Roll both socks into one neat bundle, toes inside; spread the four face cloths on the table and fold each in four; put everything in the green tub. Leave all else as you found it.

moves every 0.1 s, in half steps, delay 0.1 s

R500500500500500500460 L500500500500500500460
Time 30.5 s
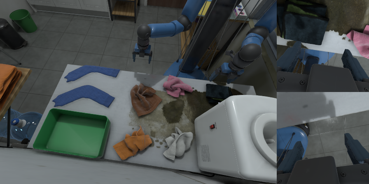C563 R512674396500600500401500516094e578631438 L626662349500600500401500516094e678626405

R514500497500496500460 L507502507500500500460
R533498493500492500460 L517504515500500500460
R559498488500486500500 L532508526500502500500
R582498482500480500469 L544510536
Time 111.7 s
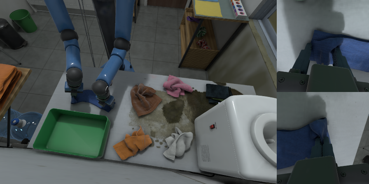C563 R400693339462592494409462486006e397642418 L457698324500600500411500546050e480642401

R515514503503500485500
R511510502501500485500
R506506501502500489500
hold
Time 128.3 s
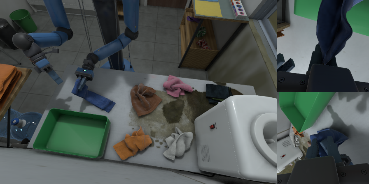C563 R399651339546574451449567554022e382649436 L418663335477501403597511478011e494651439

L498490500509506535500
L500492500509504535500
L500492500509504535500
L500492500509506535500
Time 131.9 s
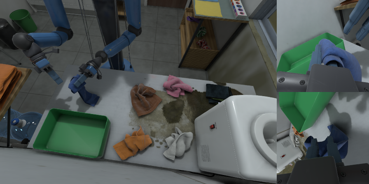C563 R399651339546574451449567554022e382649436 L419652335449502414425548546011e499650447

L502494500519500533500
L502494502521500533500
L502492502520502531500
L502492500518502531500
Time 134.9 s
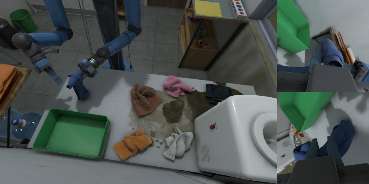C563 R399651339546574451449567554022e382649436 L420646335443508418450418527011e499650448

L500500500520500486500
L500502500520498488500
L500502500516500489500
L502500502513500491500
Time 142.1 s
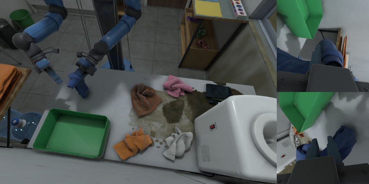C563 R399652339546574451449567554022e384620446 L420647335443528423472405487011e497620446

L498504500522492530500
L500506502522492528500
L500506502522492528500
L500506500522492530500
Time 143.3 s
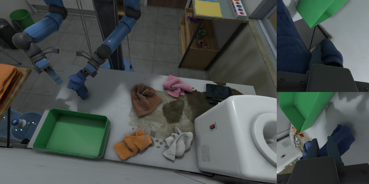C563 R399652339546574451449567554022e384620446 L419652335438527426538428442011e497620446

L500510500524492528500
L500510500524490528500
L500508500522490528500
L500508500522492528500
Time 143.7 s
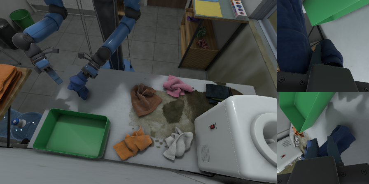C563 R399652339546574451449567554022e384620446 L419654335437527427555449434011e496620445

L500510500524492528500
L500510500524490528500
L500510500524490528500
L500510502524490528500
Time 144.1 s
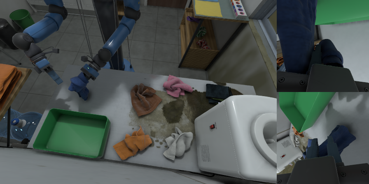C563 R399652339546574451449567554022e384620446 L419656335437526427568475431011e496620445

L500510502523490526500
L498510500523492526500
L500508500522492526500
L500508500519492523500
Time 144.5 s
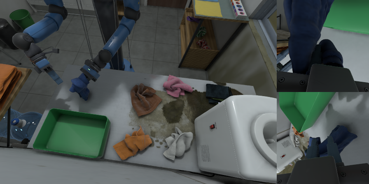C563 R399652339546574451449567554022e384620446 L419659335436527428575502434011e495620444

L500506500513494516500
L500502500506498509500
hold
hold
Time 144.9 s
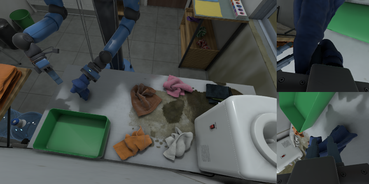C563 R399652339546574451449567554022e384620446 L419660335436526428577515437011e495620444

hold
hold
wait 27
L500502502505498505500
L500504502511496512500
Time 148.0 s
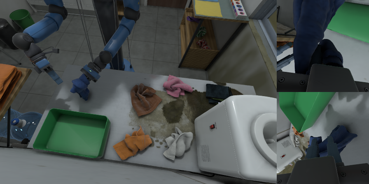C563 R399652339546574451449567554022e384620446 L419660335436526428577515437011e495620444

L500506500516494519500
L500506500522492526500
L500506500524490528500
L500508500523490526500
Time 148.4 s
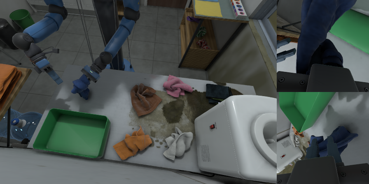C563 R399652339546574451449567554022e384620446 L419661336435525428576535445010e495620443

L500508500522492526500
L500506500522492528500
L500504500522490528500
L500506500522490526500
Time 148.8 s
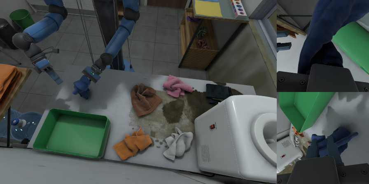C563 R399652339546574451449567554022e384620446 L419663335435524428569559458010e495620443

L500506500522490526500
L500506500522490526500
L500506500522492526500
L500506500524492528500
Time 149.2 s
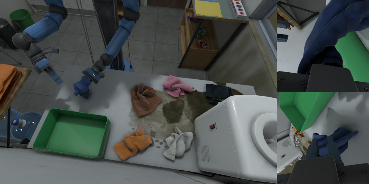C563 R399652339546574451449567554022e384620446 L419664335436524427558577474010e494620442

L502506500524490528500
L500504500522490526500
L500504500522490526500
L500504500522490526500
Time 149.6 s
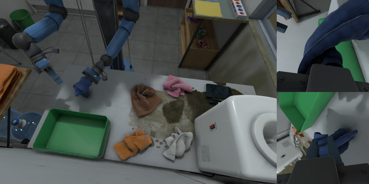C563 R399652339546574451449567554022e384620446 L419665335436523426540592495010e494620442

L500506502522492528500
L500504502522492528500
L502502500522490526500
L500504500522490526500
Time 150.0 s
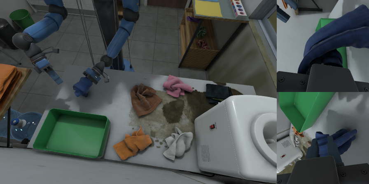C563 R399652339546574451449567554022e384620446 L419666335436522426522597510010e494620442

L500504500522490528500
L500502500522490528500
L500502500522490526500
L500502500520492527500
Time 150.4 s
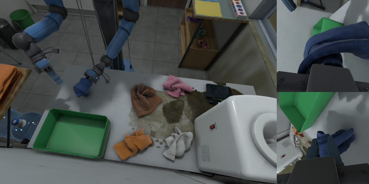C563 R399652339546574451449567554022e384620446 L419667335438522425500596527010e494620441

L500500500520492529500
L500500500522490528500
L500500500522490528500
L500500500520490529500
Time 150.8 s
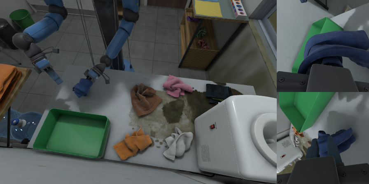C563 R399652339546574451449567554022e384620446 L419667335438521424478588542010e494620441

L500500500520492527500
L500500500520492527500
L502498500520490529500
L500498500520490529500
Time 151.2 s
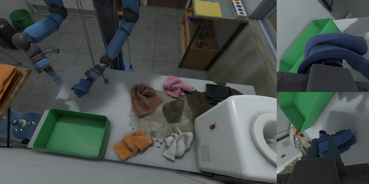C563 R399652339546574451449567554022e384620446 L419667335439520423458574552010e494620441

L500498500517494523500
L500498500511496516500
hold
L500500502502498502500
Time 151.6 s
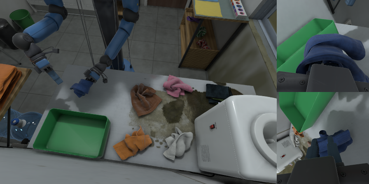C563 R399652339546574451449567554022e384620446 L419667335440519422445561557010e494620441

hold
hold
L500500500
hold
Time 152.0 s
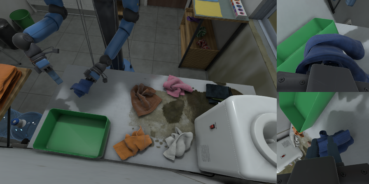C563 R399652339546574451449567554022e384620446 L420667335440519422445561557010e494620441

hold
hold
hold
hold
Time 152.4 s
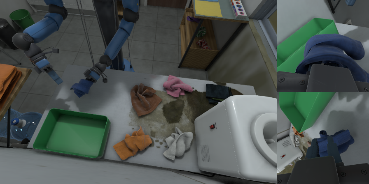C563 R399652339546574451449567554022e384620446 L420667335440519422445561557010e494620441

hold
hold
hold
hold
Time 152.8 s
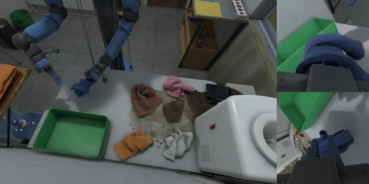C563 R399652339546574451449567554022e384620446 L420667335440519422445561557010e494620441

hold
hold
hold
hold
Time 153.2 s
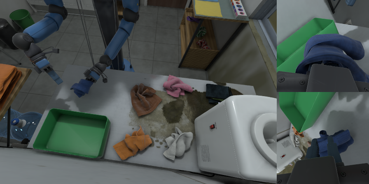C563 R399652339546574451449567554022e384620446 L420667335440519422445561557010e494620441

hold
hold
hold
hold
hold
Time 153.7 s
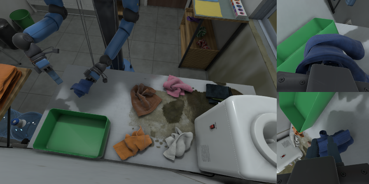C563 R399652339546574451449567554022e384620446 L420667335440519422445561557010e494620441

hold
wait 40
R507500503504498499540
R513502504507494496540
R519504504509490496540
